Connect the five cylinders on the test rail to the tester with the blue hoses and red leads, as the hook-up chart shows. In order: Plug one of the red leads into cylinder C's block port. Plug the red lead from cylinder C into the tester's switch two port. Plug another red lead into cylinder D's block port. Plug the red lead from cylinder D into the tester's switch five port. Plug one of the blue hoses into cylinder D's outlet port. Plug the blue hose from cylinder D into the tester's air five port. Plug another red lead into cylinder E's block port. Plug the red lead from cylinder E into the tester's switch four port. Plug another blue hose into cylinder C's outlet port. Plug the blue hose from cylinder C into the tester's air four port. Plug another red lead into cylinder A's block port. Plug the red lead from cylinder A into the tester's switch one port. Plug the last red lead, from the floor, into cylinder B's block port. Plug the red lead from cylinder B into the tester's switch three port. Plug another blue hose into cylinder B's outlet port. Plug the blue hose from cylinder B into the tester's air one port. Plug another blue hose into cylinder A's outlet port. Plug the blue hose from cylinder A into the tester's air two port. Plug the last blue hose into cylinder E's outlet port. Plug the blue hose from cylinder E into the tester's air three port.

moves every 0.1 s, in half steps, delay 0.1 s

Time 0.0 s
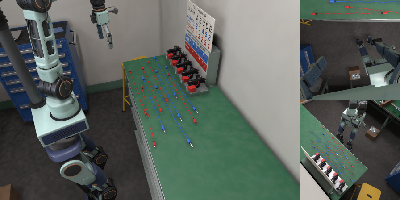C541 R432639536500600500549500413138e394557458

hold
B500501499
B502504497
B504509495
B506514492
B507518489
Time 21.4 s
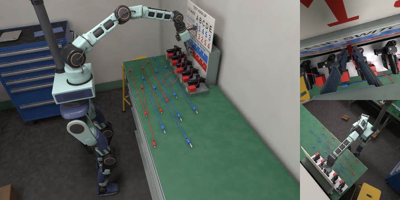C541 R560695604535593509526500403020e454613568

hold
hold
R491484496498500501495e489488504
R478470490498504501500e475468508
R452464470501516502505e449436512
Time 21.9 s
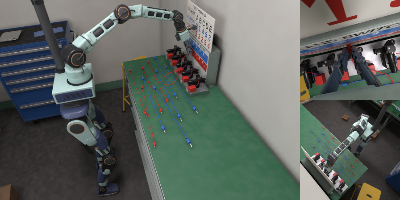C541 R558692603535593508525499403015e452610569

R429472447501530502500
R413478433499540503500
R410486428499544503500
R415494416498548504500
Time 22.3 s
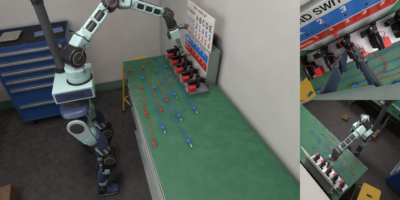C541 R541687589535594500498501400020e435593571

R424502408498548504500
R438512400497546502500
R450522392497544502500
R460526389498542501500e488496503
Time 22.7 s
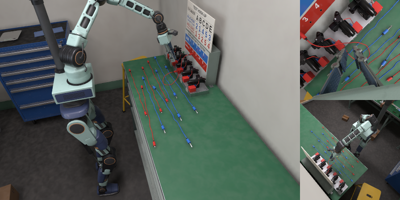C541 R526690568532594488464501407020e425585571

R467530389498540501500e499502503
R469532388498540501500e507504500
R470532387498542501500e515506498
R470530390498540501500e519508496
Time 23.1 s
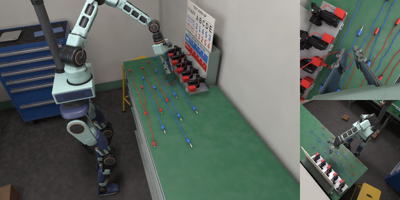C541 R519697544527594479438501422020e426585571

R467530389498540501500e525510495
R468530391500540500500e530514492
R470530390500538500500
R469532388498540501500
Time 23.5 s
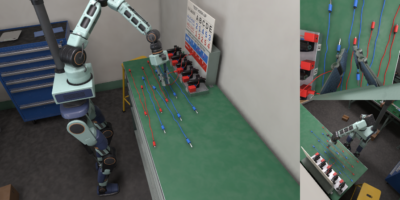C541 R512704519520594472417501444020e433587568

R469530393498540501500
R468532400498536501500
R473536411500532500500
R484536446500520500500
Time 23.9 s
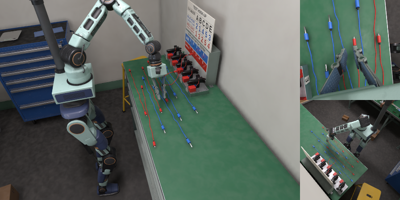C541 R505711497511594468405500469020e443592563

R493534476
R498520497
hold
R500500500
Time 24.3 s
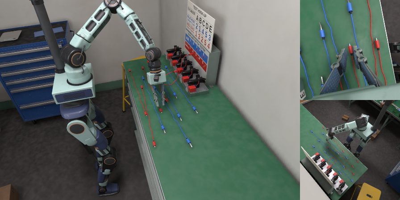C541 R504716494510594468404500472020e446594561

hold
R500502500500502500500
R502522499499506498500
R504544500499508498500
R503546501
